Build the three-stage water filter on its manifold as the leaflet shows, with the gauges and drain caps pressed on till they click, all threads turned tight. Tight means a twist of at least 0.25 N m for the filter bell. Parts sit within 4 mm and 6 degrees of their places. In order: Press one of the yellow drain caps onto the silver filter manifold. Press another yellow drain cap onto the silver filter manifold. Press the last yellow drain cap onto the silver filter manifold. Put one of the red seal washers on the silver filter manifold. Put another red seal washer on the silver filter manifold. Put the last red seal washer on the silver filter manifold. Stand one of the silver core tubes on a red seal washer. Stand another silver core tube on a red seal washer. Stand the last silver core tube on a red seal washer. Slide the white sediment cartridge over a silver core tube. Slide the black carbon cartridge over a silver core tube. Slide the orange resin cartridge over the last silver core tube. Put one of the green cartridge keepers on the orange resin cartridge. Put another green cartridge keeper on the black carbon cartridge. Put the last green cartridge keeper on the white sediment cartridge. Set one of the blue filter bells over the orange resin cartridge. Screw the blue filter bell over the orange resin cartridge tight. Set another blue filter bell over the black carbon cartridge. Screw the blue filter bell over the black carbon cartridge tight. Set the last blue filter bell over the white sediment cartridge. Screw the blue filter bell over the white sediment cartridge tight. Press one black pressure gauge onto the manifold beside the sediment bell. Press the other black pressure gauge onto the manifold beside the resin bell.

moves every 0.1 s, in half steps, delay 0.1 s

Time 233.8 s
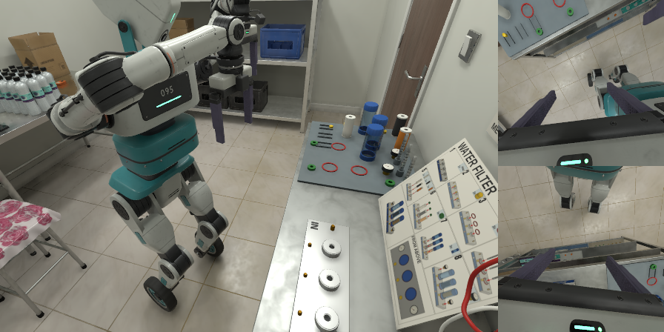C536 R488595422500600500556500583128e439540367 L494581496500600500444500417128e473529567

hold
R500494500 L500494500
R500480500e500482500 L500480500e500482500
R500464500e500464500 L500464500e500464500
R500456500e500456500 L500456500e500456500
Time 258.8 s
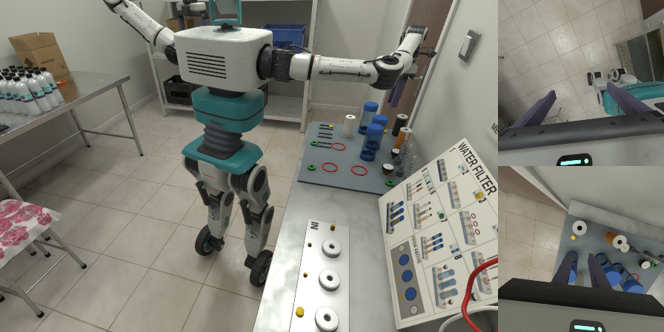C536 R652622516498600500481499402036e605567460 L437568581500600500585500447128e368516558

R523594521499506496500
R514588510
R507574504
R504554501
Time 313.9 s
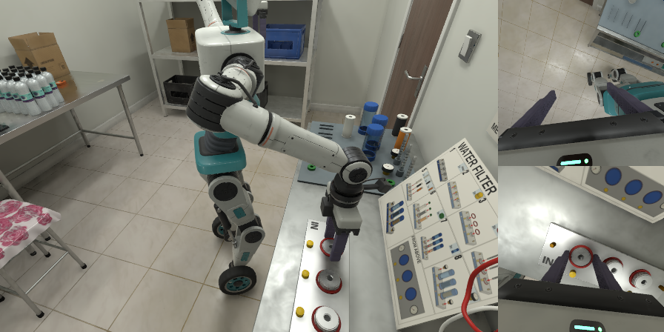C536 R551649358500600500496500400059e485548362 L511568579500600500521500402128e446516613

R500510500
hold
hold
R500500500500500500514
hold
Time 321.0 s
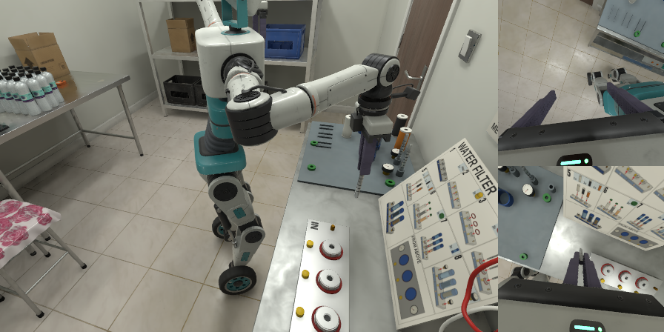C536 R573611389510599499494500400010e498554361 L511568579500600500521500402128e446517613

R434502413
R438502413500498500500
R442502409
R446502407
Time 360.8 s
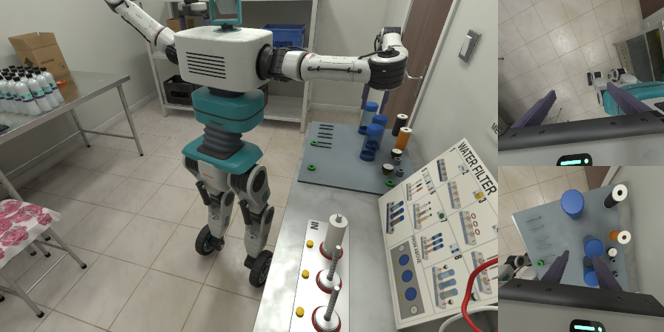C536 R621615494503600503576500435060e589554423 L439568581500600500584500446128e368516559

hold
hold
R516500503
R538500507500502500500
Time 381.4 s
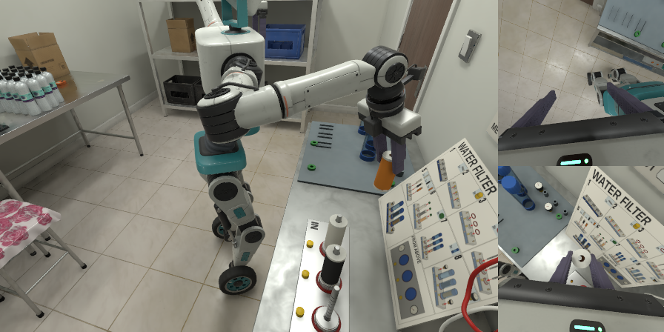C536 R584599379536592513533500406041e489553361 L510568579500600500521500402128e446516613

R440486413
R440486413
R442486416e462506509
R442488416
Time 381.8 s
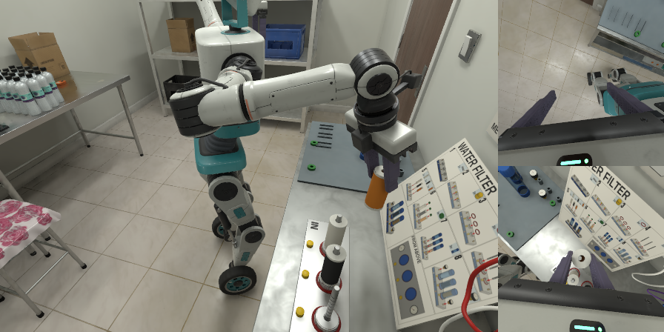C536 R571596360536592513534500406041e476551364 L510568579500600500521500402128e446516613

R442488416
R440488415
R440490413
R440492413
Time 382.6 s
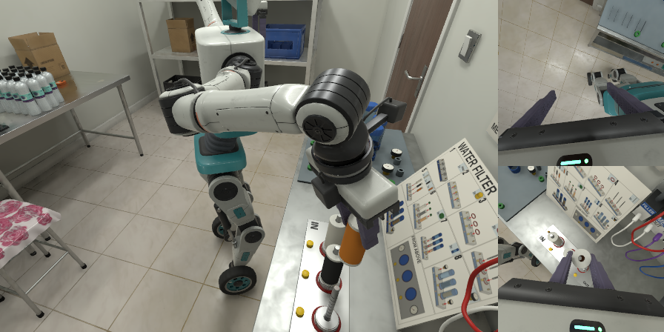C536 R545592323536592514535501406041e471551365 L510568579500600500521500402128e446516613

R471518456
R486522477
R496516493
R498504499498500499500
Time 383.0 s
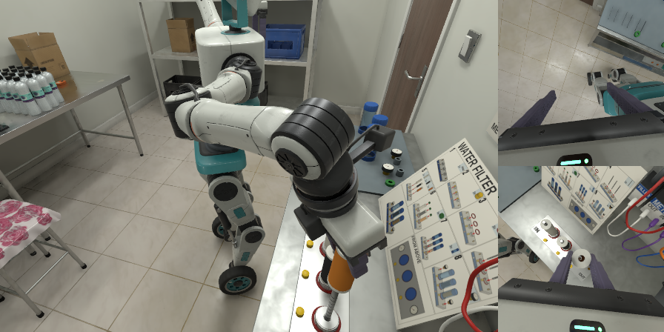C536 R539596314535593514535501406041e473553364 L511568579500600500521500402128e446516613

R500500500
hold
R502502501
R499512502
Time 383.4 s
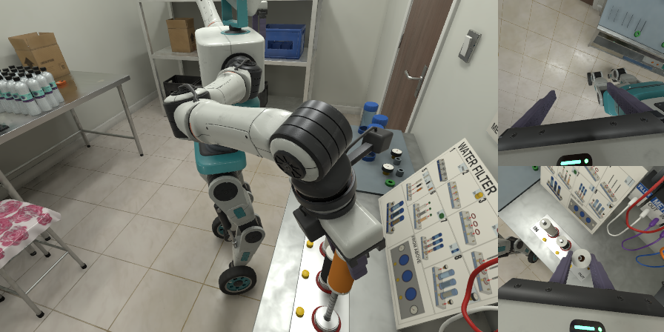C536 R539597314536593513535500406041e473553364 L510568579500600500521500402128e446516613

R496526501
R498540499
R500550500
R500566500
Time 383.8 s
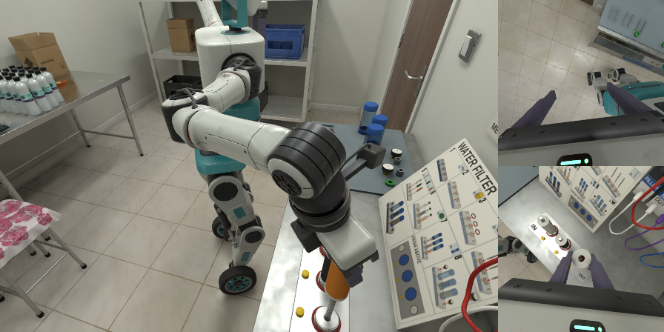C536 R539604314536593513535500406041e471555365 L510568579500600500521500402128e446516613

R498578499
R498578499
R498570499e496530501 Le500500500
R498554499
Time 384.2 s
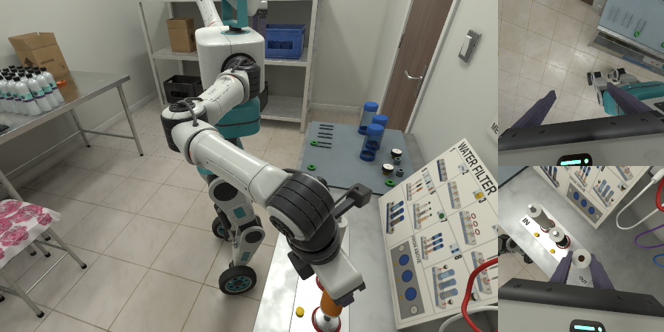C536 R539620314536592513535500406041e469560365 L510568579500600500521500402128e446516613

R500538500
R500528500
R500522500
R500512500
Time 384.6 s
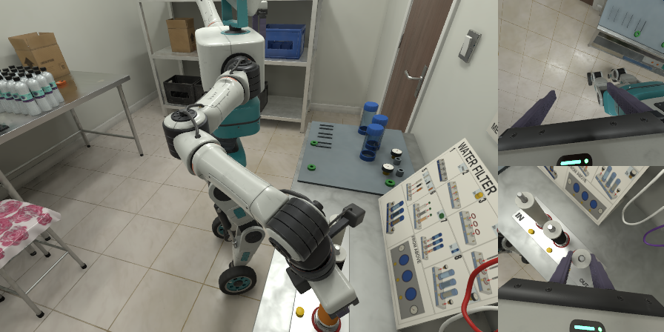C536 R539629314536593513535500406041e469564365 L511568579500600500521500402128e446516613

hold
hold
hold
R500502500500500500515
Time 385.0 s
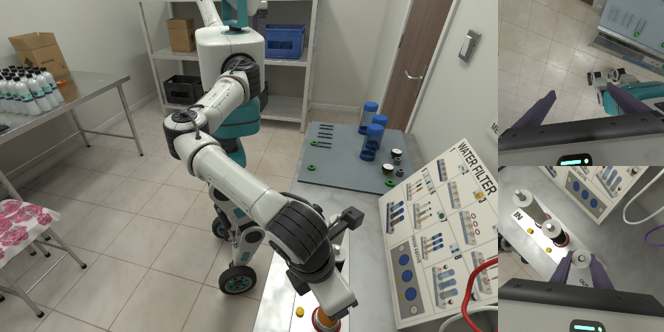C536 R539630314536593513535500406041e469565365 L510568579500600500521500402128e446516613

hold
hold
hold
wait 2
R499498502
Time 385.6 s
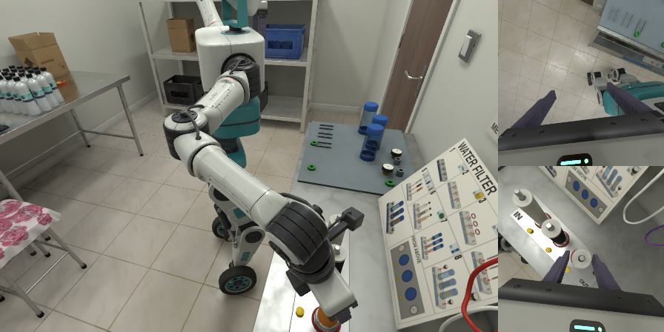C536 R539630314536593513535500406056e469565365 L510568579500600500521500402128e446516613

R500482500
R500460500
R503434505
R507412511e500476500
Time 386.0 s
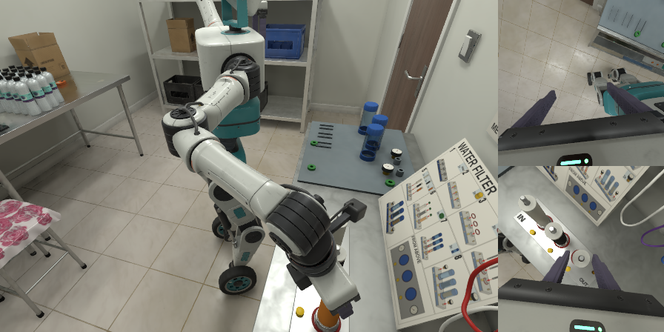C536 R539624314536593513535500406056e469563365 L511568579500600500521500402128e446516613

R518414530499500502500
R533430558499500504493
R541454579498500506500
R546476589498500506500
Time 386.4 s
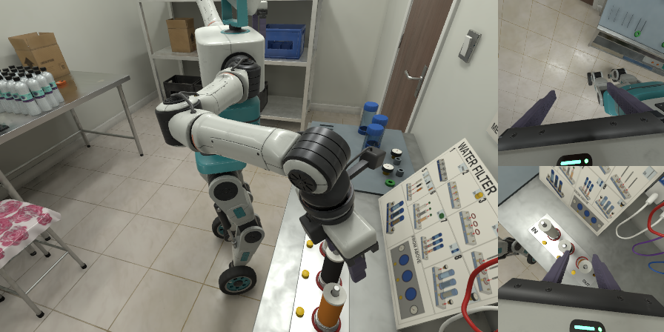C536 R544607324534593512535499406056e467557366 L510568579500600500521500402128e446516613

R545494595500500508500
R542506596499502510500e502492501
R540514597499502510500e507496498
R535520598497500510500e516494494
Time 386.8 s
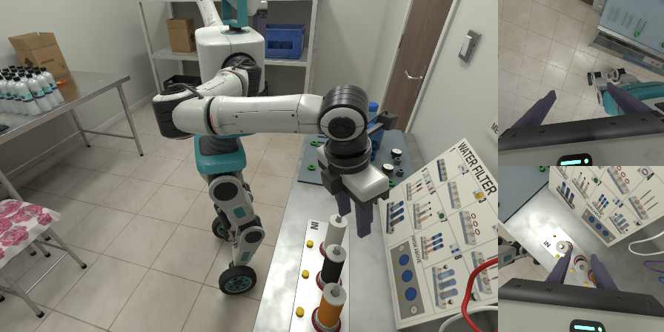C536 R553606344527596509534499406049e466554367 L510568579500600500521500402128e446516613

R531524599497500510500
R528528600499500510500
R525532599499500510500
R521534598497500510500
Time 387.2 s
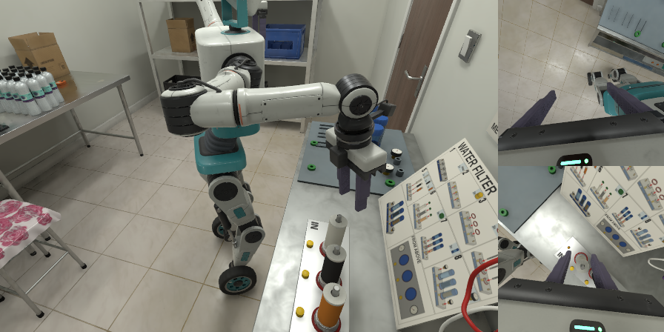C536 R560612366519598506533500406049e471552365 L510568579500600500521500402128e446516613

R516534599497502510500e552504486
R514534600498502512500e565510484
R509536601498500512500e571510486
R506538600497500511500e581516489
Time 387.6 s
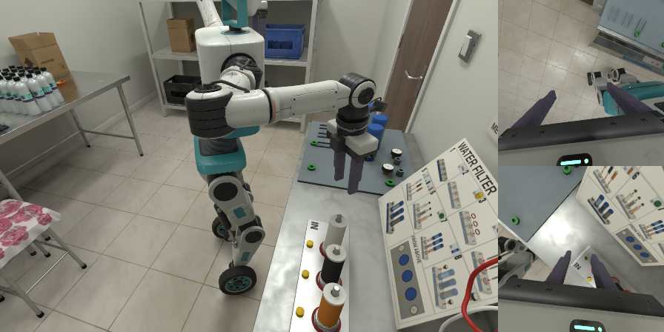C536 R563619388511599503533500405049e483552362 L510568579500600500521500402128e446516613

R503536601497502511500
R501536601499502510500
R497536599499502510500
R495536601497502510500
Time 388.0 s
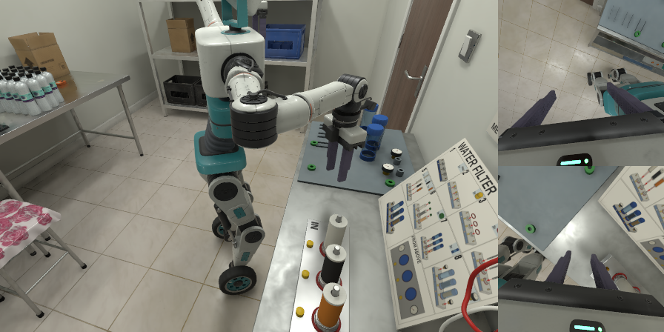C536 R564627410502600501532500405049e502556361 L511568579500600500521500402128e446516613

R490536602497500510500
R489536601499500510500
R485536600499502510500
R483538599498502508500
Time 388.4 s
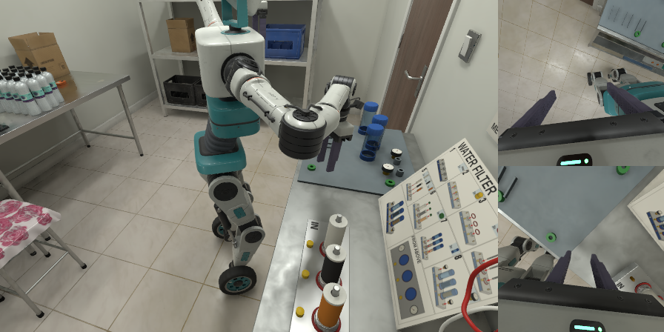C536 R561636435494600498531500405049e532570369 L510568579500600500521500402128e446516613

R481536592498500506500e586542561
R481532584498500506500e573536562
R488528561
R491526537
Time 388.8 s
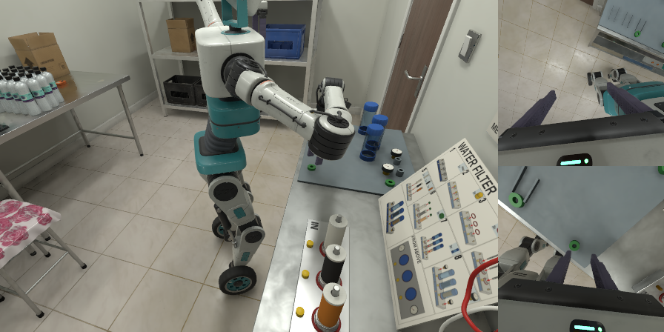C536 R557643452490599496531499405049e546577380 L510568579500600500521500402128e446516613

R495518517
R498508506502500501500
hold
hold
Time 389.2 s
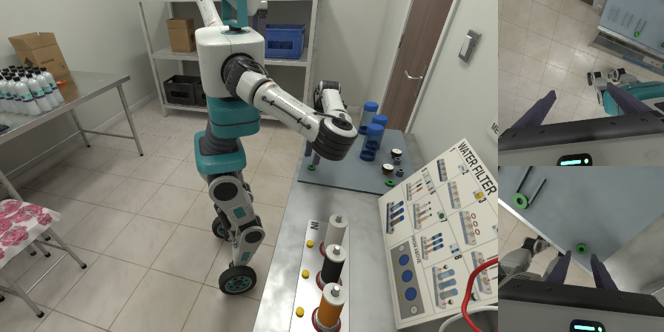C536 R556646455489599496530500405049e549581384 L510568579500600500521500402128e446516613

R500512500
R502526501
R502534501
R500536500
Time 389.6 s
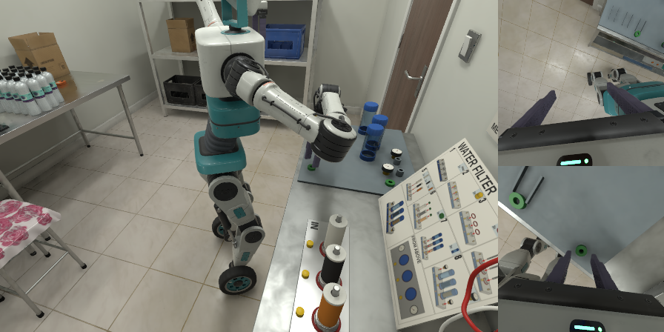C536 R557650455489599496530500405049e548582384 L510568579500600500521500402128e446516613

R500530500
R500522500
R500512500
hold
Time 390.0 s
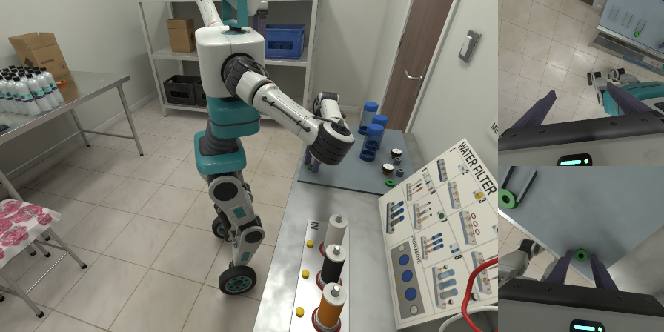C536 R557656455489599496530500405049e548584384 L511568579500600500521500402128e446516613

R500500500
R500498500500500500460
R500500500500500500460
R500500500500500500460
R500500500500500500460
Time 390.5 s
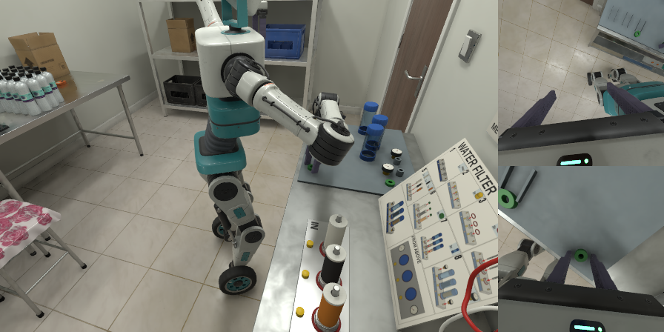C536 R557656455489599497530500405031e548584384 L510568579500600500521500402128e446516613

R500500500500500500469
hold
R500496500
R500482500
R501462496
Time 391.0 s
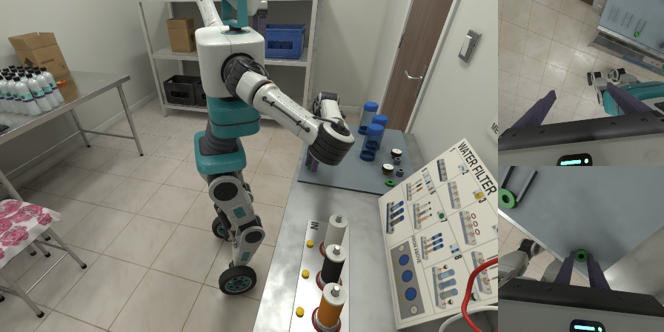C536 R557655455489599497530500405030e548584384 L511568579500600500521500402128e446516613

R503438484
R503422470
R503420449
R502426432
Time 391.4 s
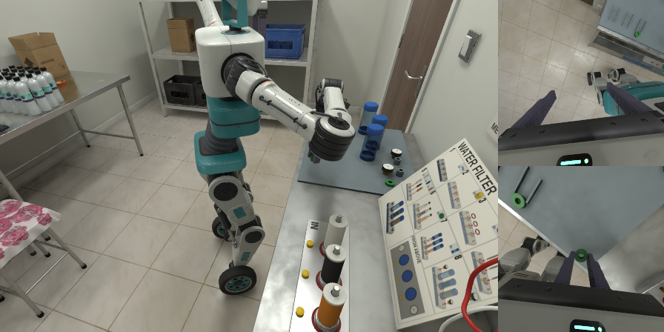C536 R557641450490599497531500405030e546578381 L511568579500600500521500402128e446516613

R501434419
R502444411
R501452406499498502500
R500458404
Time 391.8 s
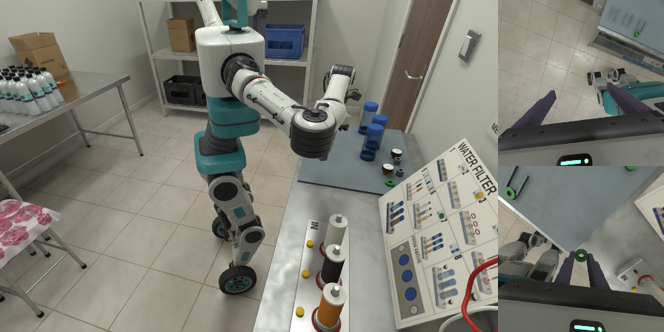C536 R558627432490599497531500405030e532568369 L510568579500600500521500402128e446516613

R498464401498498499500
R496466401
R494470400
R494472400e424482490
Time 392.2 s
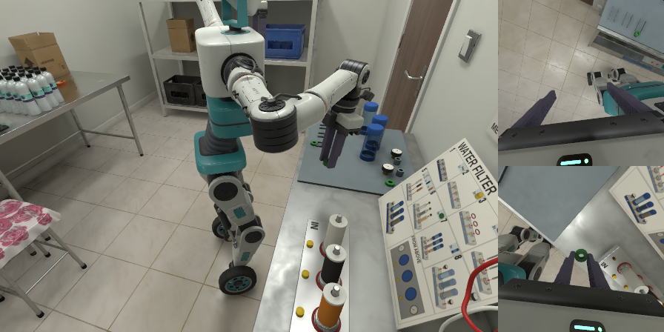C536 R557619411490599497532500405030e512559362 L510568579500600500521500402128e446516613

R493476398
R489478397
R487478398498498501500
R484478399
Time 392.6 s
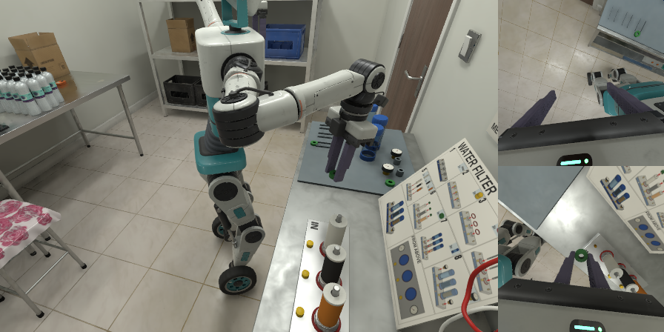C536 R555614388490599497532501405030e495555360 L510568579500600500521500402128e446516613

R482480399498498499500
R483482397e462480507
R481484396e472474508
R480484398498498499500e476466510
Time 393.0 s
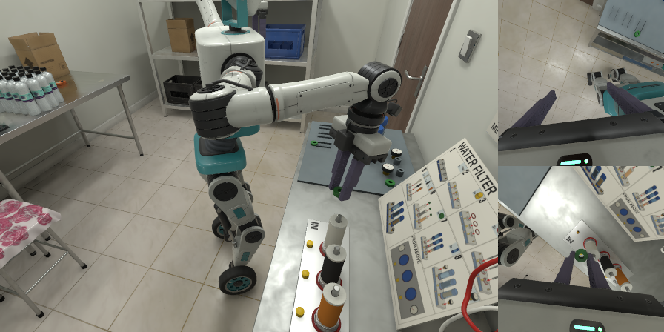C536 R551609363489599497533501406030e484550362 L510568579500600500521500402128e446517613

R478484399498498499500e481472509
R476486399e490486505
R474488398498498499500e498496501
R472492398e504496499
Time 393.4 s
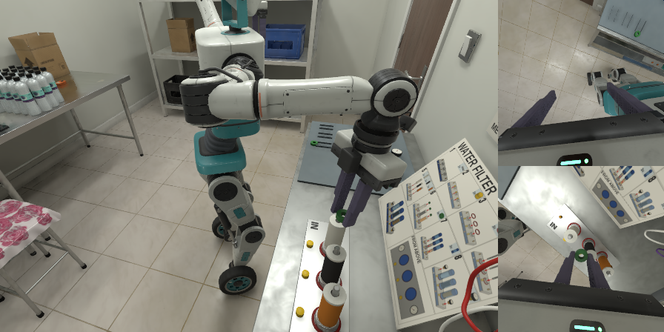C536 R547606343490599497534501406030e481546363 L510568579500600500521500402128e446517613

R472498400e509498498
R470506403e514506496
R471518414
R478528429
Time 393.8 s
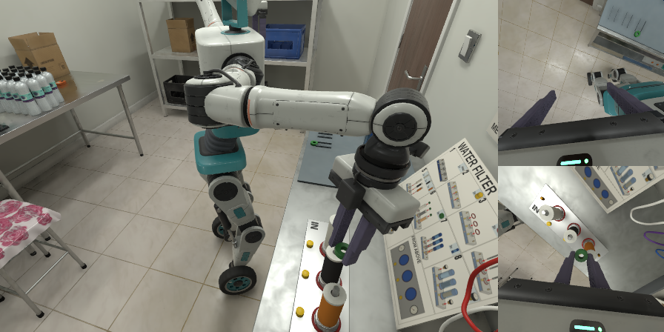C536 R540606322490599498534501406030e483547363 L510568579500600500521500402128e446516613

R486534456
R497532482
R501520496
hold
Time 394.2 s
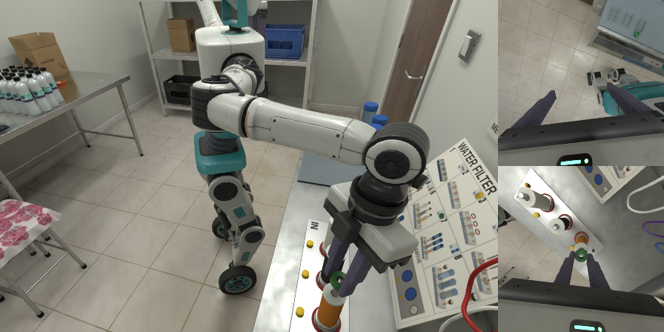C536 R537613313490599496535500406030e485548362 L510568579500600500521500402128e446516613

hold
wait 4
R502500501
hold
hold
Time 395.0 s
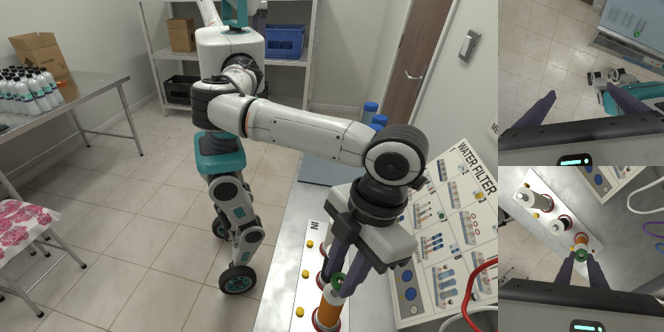C536 R538613314490599496535500406030e485548362 L511568579500600500521500402128e446516613

hold
R496512501
R494522500
R496526499
R498526499
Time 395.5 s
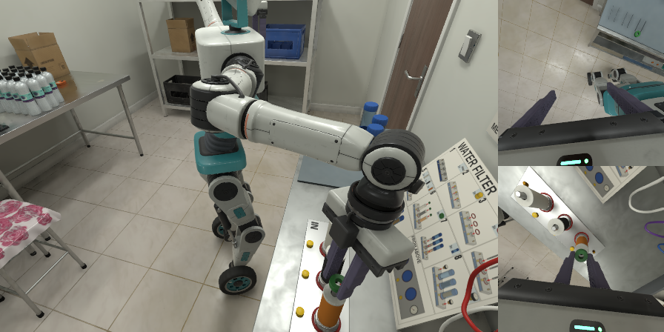C536 R537616314490599496534500406030e484549362 L510568579500600500521500402128e446516613

R500524500
R502522501
hold
R500504500
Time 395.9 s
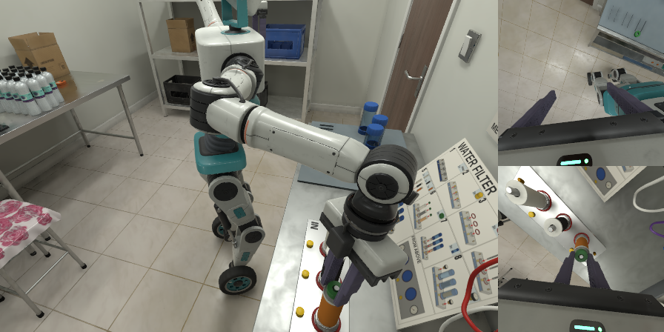C536 R537621314490599496534500406030e484549362 L510568579500600500521500402128e446516613

hold
hold
R498502499500500500515
hold
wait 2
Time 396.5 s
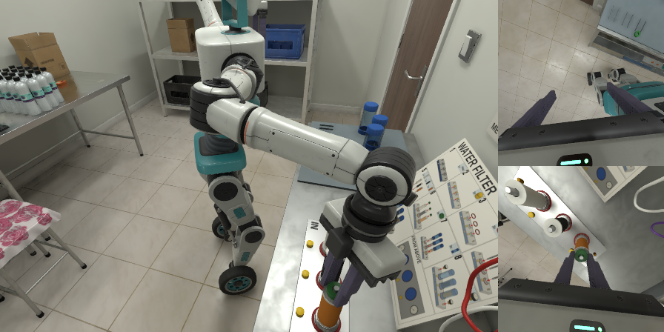C536 R537621314490599497535500406045e484549362 L510568579500600500521500402128e446516613

hold
hold
R502488501
R503468503
R513454519500502500500e500498500
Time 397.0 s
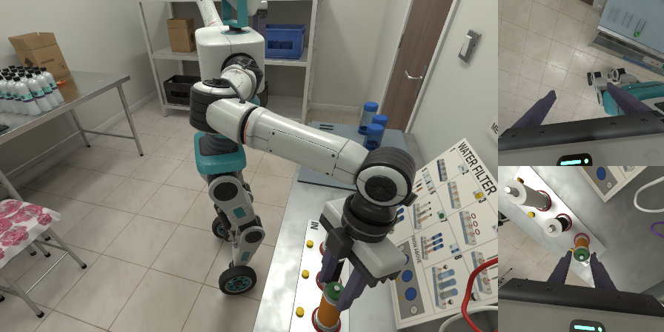C536 R537620314490599496535500406045e484549362 L510568579500600500521500402128e446516613

R531450543500506500500
R549458565501512498500
R558474578501518498500
R563488583501522496504
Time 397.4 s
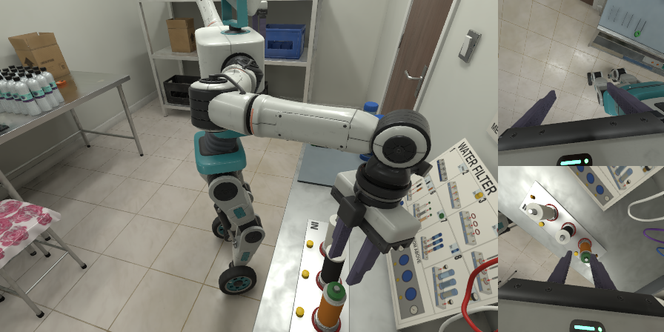C536 R543610322491600497530500405045e485548362 L510568579500600500521500402128e446516613

R562496585501524496500
R562500585503526497500
R564502586504528495500e535518494
R565504584502528494500
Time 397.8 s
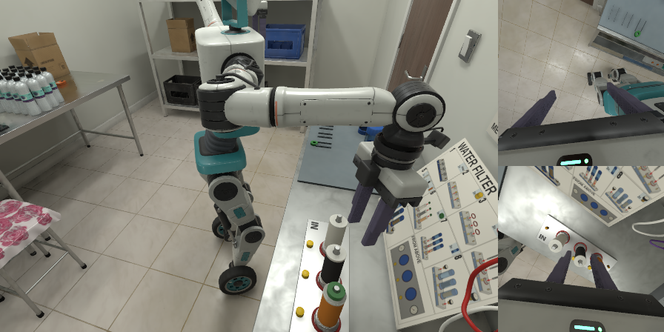C536 R558609343493600499510499400049e491550361 L510568579500600500521500402128e446516613

R565504584500528494500
R562506585500530494500
R565506584502530494500
R565506584501530496500
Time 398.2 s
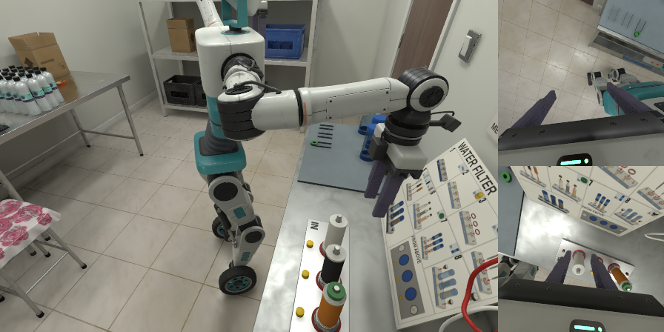C536 R572610362497600499488499401049e502554361 L510568579500600500521500402128e446516613

R563506583499532496500
R563506583500532494500
R563506583498530493500
R563510583497530495500
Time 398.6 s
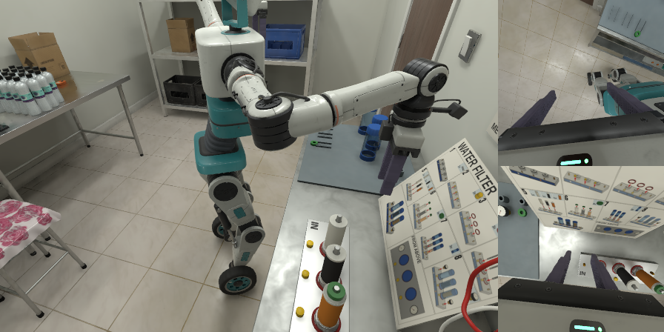C536 R585611378500600499467499406049e513559362 L511568579500600500521500402128e446516613

R563512582499530496500
R563516582499528496500
R563520582497528495500e576526539
R561526581497526497500e572522545
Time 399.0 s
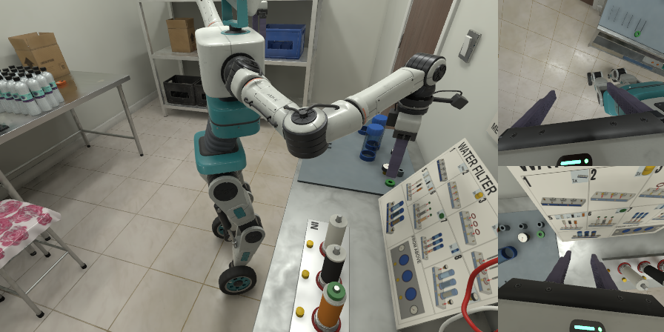C536 R600614399503600497445499416049e535569371 L510568579500600500521500402128e446517613

R560528579497524495500e569526550
R556538577497522495500
R555548573497520497500
R551560567497518497500
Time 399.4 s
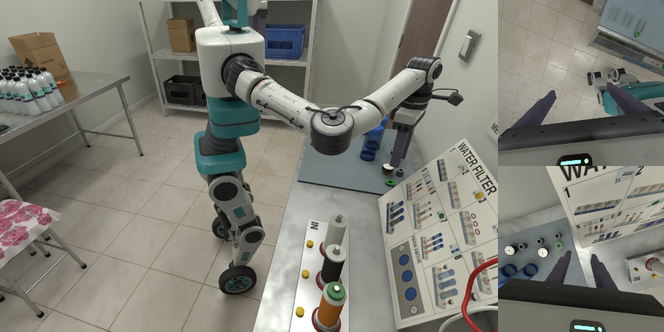C536 R611620414505600494432499427049e547573380 L511568579500600500521500402128e446516613

R545570559499514498500
R532578545499510498500
R521580529
R512568516
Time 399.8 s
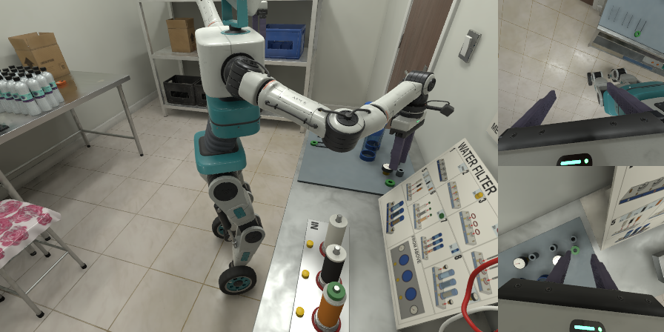C536 R621635427504600492424498435049e556580392 L511568579500600500521500402128e446516613

R505550506
R502530501
R500512500
hold
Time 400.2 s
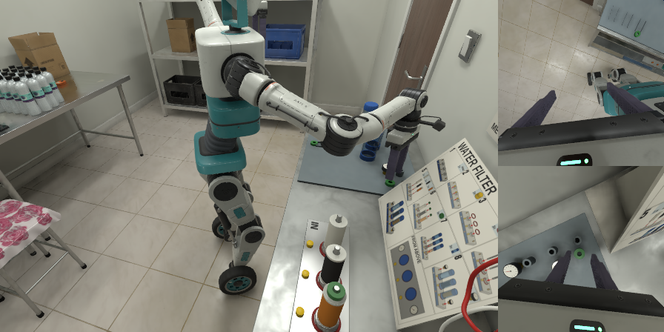C536 R623646429505600491424498435049e556584394 L511568579500600500521500402128e446516613

hold
hold
hold
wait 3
R502512499
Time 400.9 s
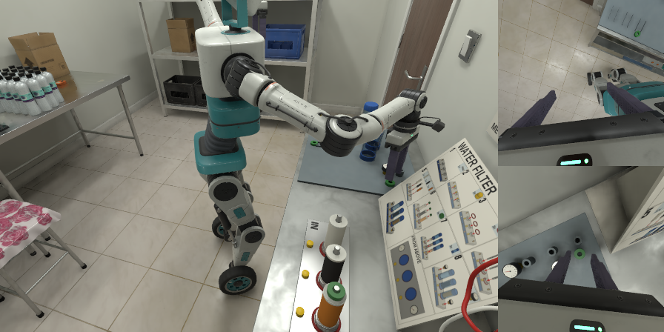C536 R622647429505600492424499435049e556584394 L510568579500600500521500402128e446516613

R505524497
R504534499
R502534501
R500528500
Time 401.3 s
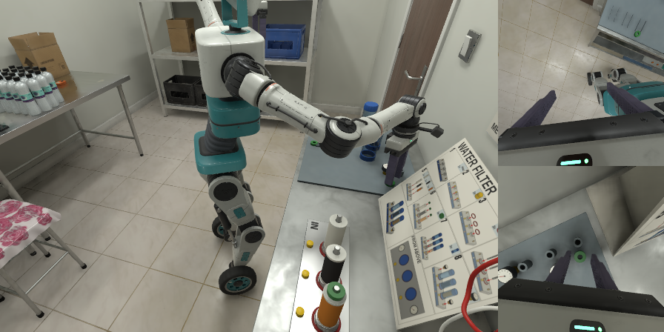C536 R623653429505600492424498435049e556586395 L511568579500600500521500402128e446516613

R498522499
hold
hold
R502500501
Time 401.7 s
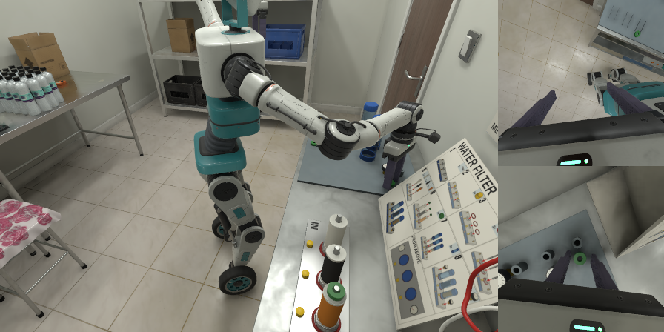C536 R623656429505600492424499435049e555587395 L511568579500600500521500402128e446516613

R502500501501500498460
R500500500500500500460
R499500498500500500460
R500500500
R500500500500500500470
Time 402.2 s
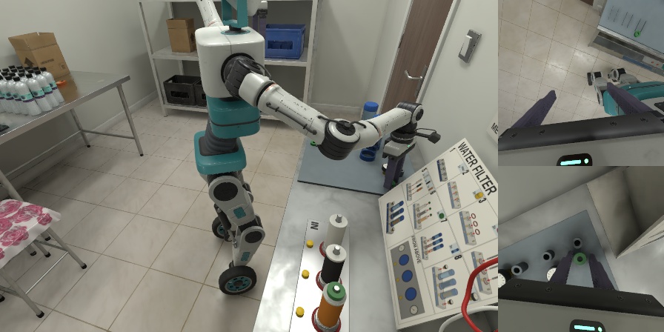C536 R623656429506600492424499435030e555587395 L510568579500600500521500402128e446516613

hold
R500490500
R500472500
R495448496
